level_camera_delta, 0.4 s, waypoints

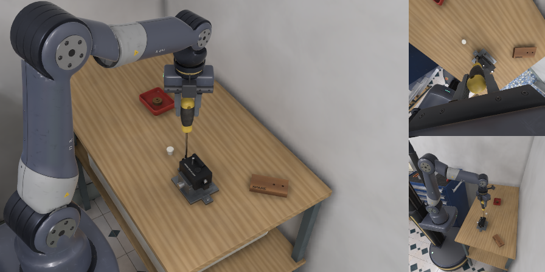R -14 761 861, -2 100 1, 100 2 5, 33. Base. Camera 997, 2 70 71, 100 -4 0

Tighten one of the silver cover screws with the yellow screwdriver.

R500495500501427500491 B500500500
